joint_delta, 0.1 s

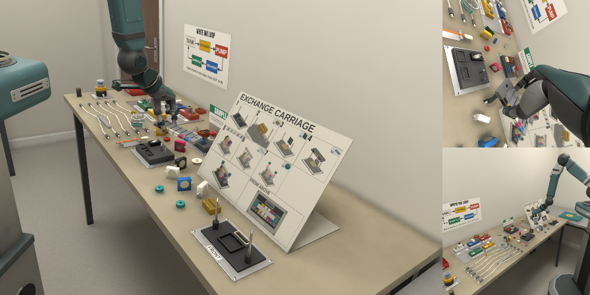R joints 38 44 130 -33 -24, 424 -279 160, -8 -25 -97, 95 -31 0, 28, tips 15 16 124, 16 73 125, 6 45 63. Torso joints 836. Base. Camera -520 -527 541, 90 8 -42, 12 -99 7

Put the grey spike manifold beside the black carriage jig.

R501486506508499485t502522496i502478494m500500500
